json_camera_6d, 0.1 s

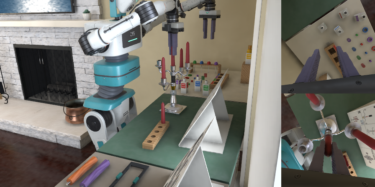R 178 -224 1504, 5 94 33, 55 25 -80, 17. L 437 -363 1749, 4 94 34, -64 -23 73, 44. Base. Camera 1426, -5 -94 -34
{"right": {"position": [0.178, -0.224, 1.504], "rotation": [0.835, -0.223, 0.502, 0.547, 0.255, -0.797], "gripper": 0.017}, "left": {"position": [0.437, -0.363, 1.749], "rotation": [-0.765, 0.250, -0.594, -0.643, -0.231, 0.730], "gripper": 0.044}, "base": [0.000, 0.000, 0.000]}

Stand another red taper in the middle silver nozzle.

{"right": {"position": [0.178, -0.225, 1.503], "rotation": [0.836, -0.223, 0.502, 0.547, 0.254, -0.798], "gripper": 0.032}, "left": {"position": [0.437, -0.363, 1.749], "rotation": [-0.765, 0.250, -0.594, -0.643, -0.231, 0.730], "gripper": 0.044}, "base": [0.000, 0.000, 0.000]}
